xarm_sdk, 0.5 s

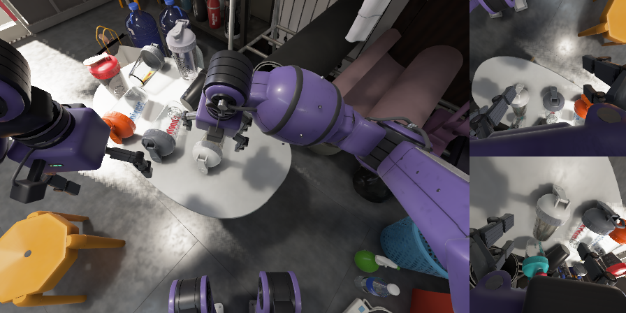R 574 32 572, 27 17 -95, 20 95 23, 128. L 430 232 647, 0 0 -100, 0 100 0, 128. Camera 258 -4 1025, 47 -3 -88, -7 -100 0
right.set_servo_cartesian([574.3, 31.6, 572.4, 166.5, 12.6, 165.3])
right.set_gripper_position(850)
left.set_servo_cartesian([429.6, 232.1, 646.5, -180.0, 0.0, -180.0])
left.set_gripper_position(850)

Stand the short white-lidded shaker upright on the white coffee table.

right.set_servo_cartesian([592.0, 42.3, 509.5, 166.5, 12.5, 165.7])
left.set_servo_cartesian([429.6, 232.0, 646.5, -180.0, 0.0, -180.0])
